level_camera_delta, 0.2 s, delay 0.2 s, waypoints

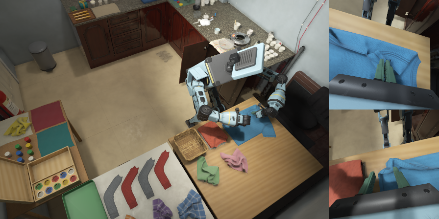R 581 1508 932, -29 81 50, 87 0 50, 50. L 838 1568 1045, -30 81 50, 85 0 52, 4. Base. Camera 2361, 2 83 56, 100 -3 0

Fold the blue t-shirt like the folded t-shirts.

R500500500500500500500 L500500498501501501526 B500500500
